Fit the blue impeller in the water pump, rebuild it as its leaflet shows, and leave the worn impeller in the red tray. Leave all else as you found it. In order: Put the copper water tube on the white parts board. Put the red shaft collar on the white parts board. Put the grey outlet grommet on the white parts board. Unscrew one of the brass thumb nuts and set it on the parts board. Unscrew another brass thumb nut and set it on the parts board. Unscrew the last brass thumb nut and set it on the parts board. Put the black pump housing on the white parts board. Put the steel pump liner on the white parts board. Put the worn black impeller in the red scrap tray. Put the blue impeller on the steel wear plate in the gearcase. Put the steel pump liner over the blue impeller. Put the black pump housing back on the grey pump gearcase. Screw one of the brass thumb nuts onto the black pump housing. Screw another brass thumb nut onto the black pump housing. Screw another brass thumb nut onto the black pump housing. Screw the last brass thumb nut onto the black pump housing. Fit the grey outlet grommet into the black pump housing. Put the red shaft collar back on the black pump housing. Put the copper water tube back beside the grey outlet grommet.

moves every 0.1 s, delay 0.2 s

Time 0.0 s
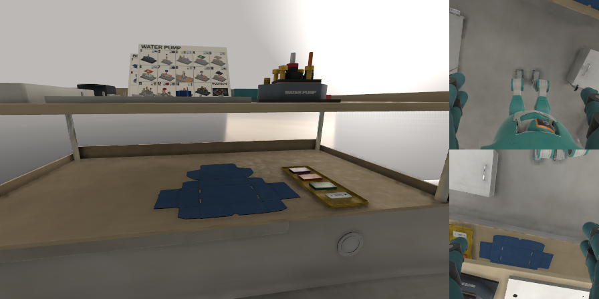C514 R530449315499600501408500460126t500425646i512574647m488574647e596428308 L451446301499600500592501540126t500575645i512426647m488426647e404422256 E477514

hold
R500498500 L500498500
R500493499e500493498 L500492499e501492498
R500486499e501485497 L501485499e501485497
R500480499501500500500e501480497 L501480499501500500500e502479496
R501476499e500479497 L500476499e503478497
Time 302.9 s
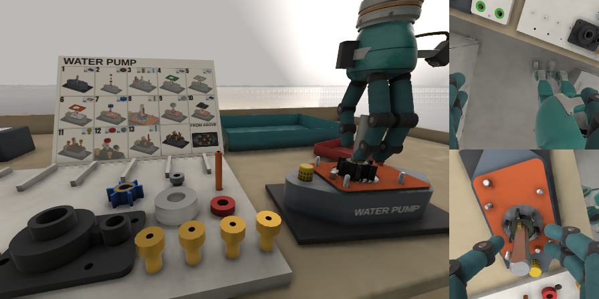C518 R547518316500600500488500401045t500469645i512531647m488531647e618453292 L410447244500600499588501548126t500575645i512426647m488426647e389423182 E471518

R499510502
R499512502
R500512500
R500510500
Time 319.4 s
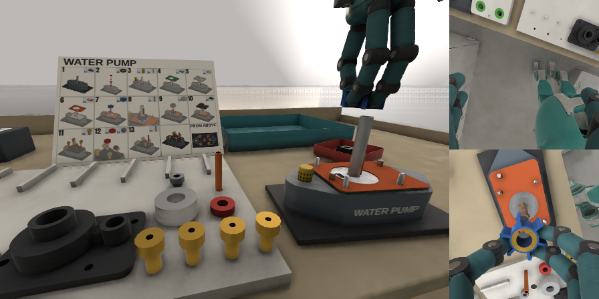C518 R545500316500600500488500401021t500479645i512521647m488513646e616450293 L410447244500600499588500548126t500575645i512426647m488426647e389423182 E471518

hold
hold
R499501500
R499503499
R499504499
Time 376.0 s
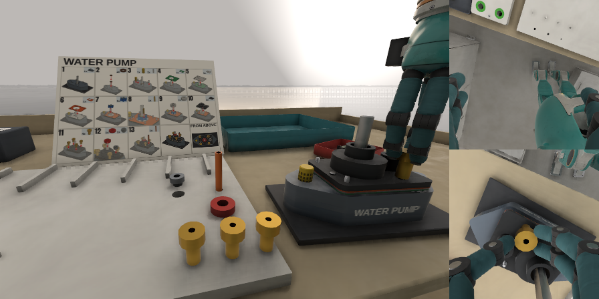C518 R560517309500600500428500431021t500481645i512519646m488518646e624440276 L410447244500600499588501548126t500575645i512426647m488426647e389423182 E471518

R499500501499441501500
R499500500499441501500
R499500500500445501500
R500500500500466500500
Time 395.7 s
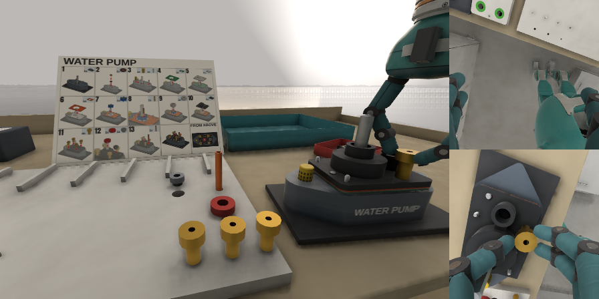C518 R559517309500600500548500412021t500481645i512519646m488519646e624441277 L410447244500600499588501548126t500575645i512426647m488426647e389423182 E471518

R500500500500502500500
R500500500500503500500t500501500m500500501
R500500500500506500500t500505498i500495499m500497499
R501500500500516500500t500510496i500491497m500493497
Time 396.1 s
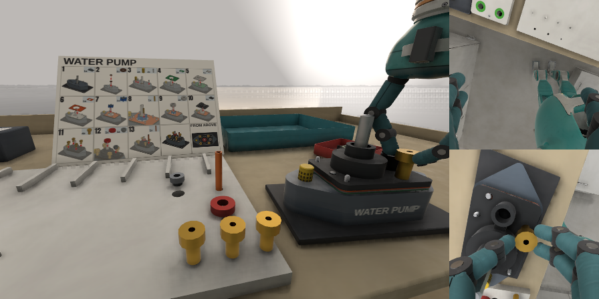C518 R559517309500600500546500411020t500482646i512520647m488518647e624441277 L410447244500600499588501548126t500575645i512426647m488426647e389423182 E471518

R501500500500529500500t500514494i500488496m500490496
R501500500500543500500t500510496i500492497m500493497
R501499500500553500500
R501499500500557500500m500493497
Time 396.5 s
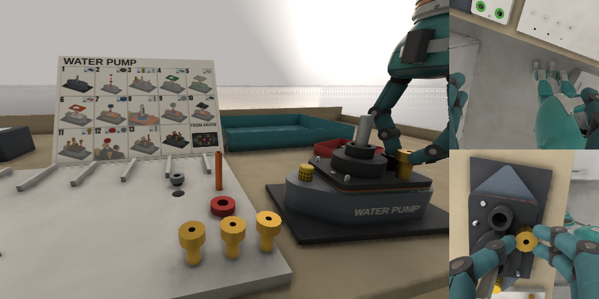C518 R559518309500600500523500403017t500483645i512518646m488516646e624441277 L410447244500600499588501548126t500575645i512426647m488426647e389423182 E471518

R501499499500558499500t500512495i500491497m500492497
R501499499500559499500t500514494i500489496m500490496
R501500499500558499500
R500499499501559500500t500516493i500487496m500488496e501500499
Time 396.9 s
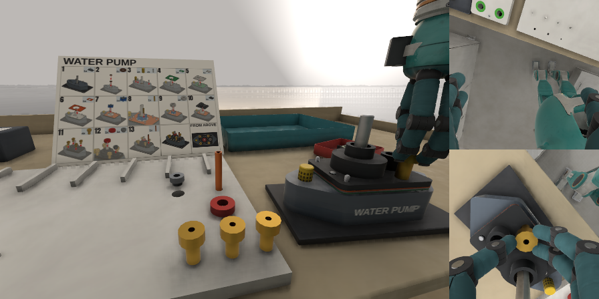C518 R560518309500600500434500425016t500483645i512518646m488516646e624440276 L410447244500600499588501548126t500575645i512426647m488426647e389423182 E471518

R500499499501554500500
R500499499500534500500
Rt500513495i500490497m500491497
Rt500511496i500492497m500493497
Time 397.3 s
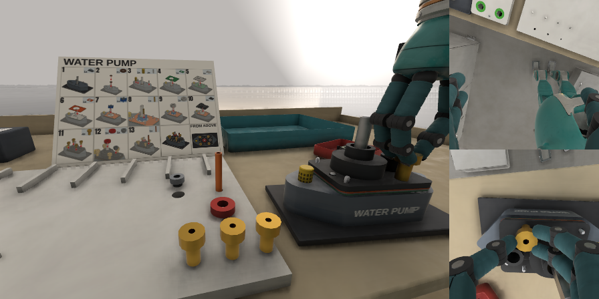C518 R560518309500600500400500491016t500484645i512517646m488516646e625440276 L410447244500600500588501548126t500575645i512426647m488426647e389423181 E471518

R500499500500500500500
hold
hold
hold
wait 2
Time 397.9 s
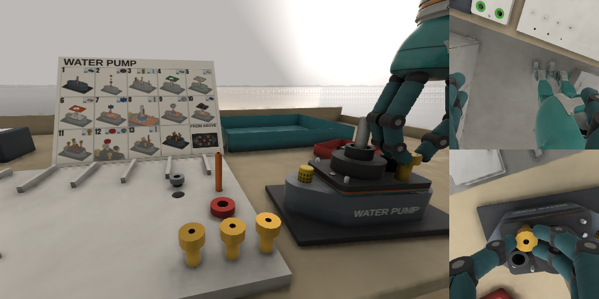C518 R560518309500600500400500501016t500483645i512518646m488516646e624440276 L410448244500600499588501548126t500575645i512426647m488426647e389423181 E471518

R499499499500499500500t500506498i500496499m500496499
R499499499500496500500t500499500i500499500m500499500
R500499500500483500500t500499500i500502500m500502500
R500499500500469500500t500498500i500503500m500503500
R500500501500456500500
R499500501500447500500i500501500
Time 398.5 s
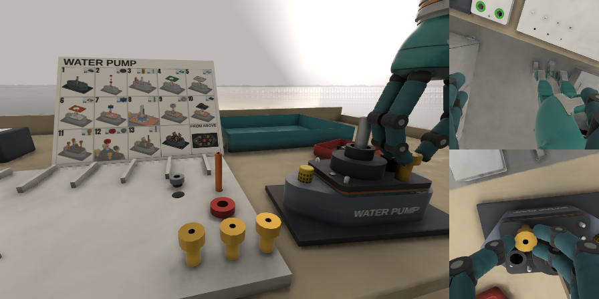C518 R560518309500600500401500489019t500482645i512519647m488517646e624440276 L410448244500600499588501548126t500575645i512426647m488426647e389423181 E471518

R499500501500443500500
R499500500499441501500
R499500500499441501500t500499500
R499500500500442501500m500501500
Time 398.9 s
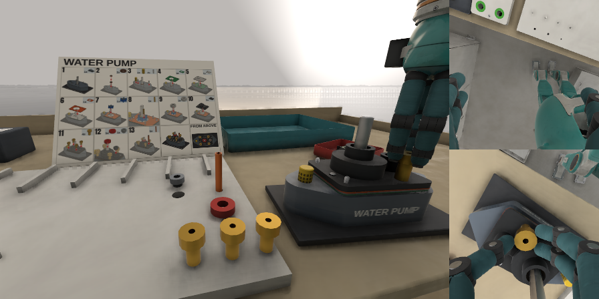C518 R559518309500600500444500417022t500480645i512520647m488519646e624441277 L410448244500600499588501548126t500575645i512426647m488426647e389423181 E471518

R499500500500442500500t500499500
R499500500500445500500t500499500
R500500500500467500500
R500500500500488500500
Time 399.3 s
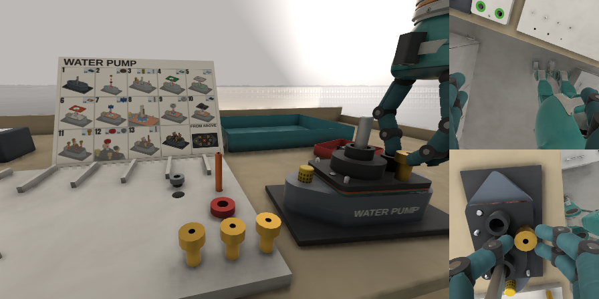C518 R559518309500600500519500402024t500479645i512520647m488520646e624442277 L410448244500600499588501548126t500575645i512426647m488426647e389423181 E471518

hold
hold
R501500500500502500500t500504500i500495500m500497501
Rt500505500m500496501
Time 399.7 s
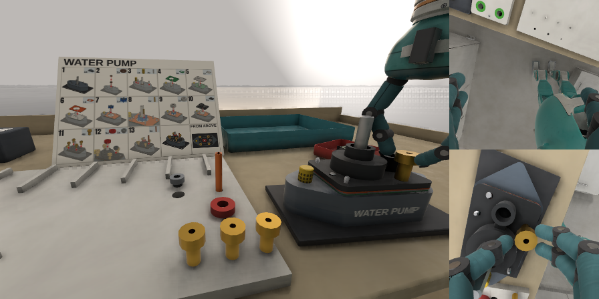C518 R559518309500600500548500412024t500479646i512520647m488520646e624442277 L410448244500600499588501548126t500575645i512426647m488426647e389423181 E471518

R500500500500503500500m500495500
R500500501500506500500t500504499i500497499m500497499
R500501501500516500500t500510496i500493497m500493497
R500500500500529500500t500515493i500489495m500488495
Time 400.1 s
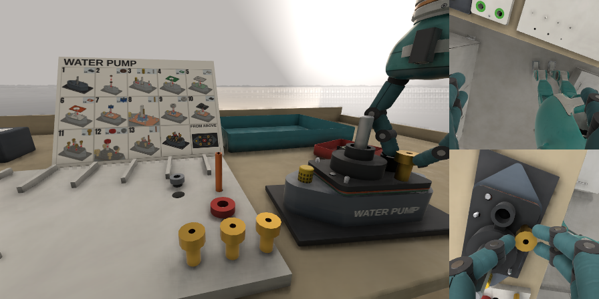C518 R559518309500600500544500410019t500482646i512517647m488518647e624442277 L410448244500600499588501548126t500575645i512426647m488426647e389423181 E471518

R501500500500543500500t500513494i500490496
R501500500501553499500t500513494i500489496
R501499500501557499500t500513494m500489496
R501499500500558500500
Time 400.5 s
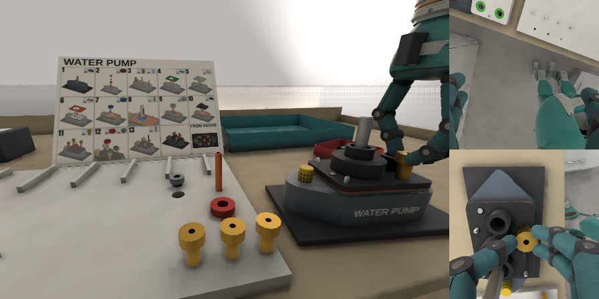C518 R559518309500600500494500400015t500484645i512516646m488517646e624441277 L410448244500600499588501548126t500575645i512426647m488426647e389423181 E471518

R500499499500558500500
R500499499500558499500
R500500499501559499500
R500500499501554499500
